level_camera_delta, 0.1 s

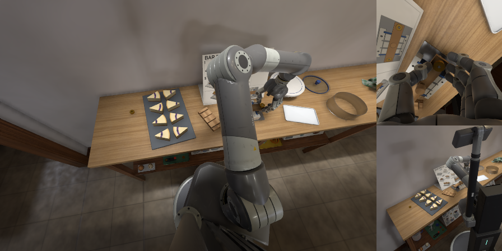R 450 670 506, 0 100 0, 64 0 -77, 33, tips 0 -29 176, 30 27 178, 0 27 178, -30 27 178. Base. Camera 755, 0 88 47, 100 0 0

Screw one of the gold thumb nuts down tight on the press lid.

R500500500500443500500t500500500i500500500m500499500r500499499 B500500500
